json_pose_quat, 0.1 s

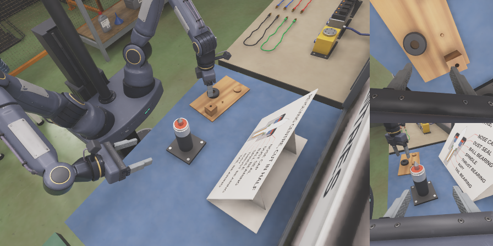R 467 -183 244, 23 86 -45, 96 -27 0, 80. L 408 254 101, 0 -1 -100, 73 -68 1, 71. Base. Camera 850 -328 832, -45 41 -79, 79 60 -14
{"right": {"position": [0.467, -0.183, 0.244], "rotation": [0.318, -0.679, -0.516, -0.414], "gripper": 0.080}, "left": {"position": [0.408, 0.254, 0.101], "rotation": [0.004, 0.917, 0.398, 0.000], "gripper": 0.071}, "base": [0.000, 0.000, 0.000]}

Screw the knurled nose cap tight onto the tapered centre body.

{"left": {"position": [0.400, 0.291, 0.075], "rotation": [0.000, 0.905, 0.426, 0.001]}}
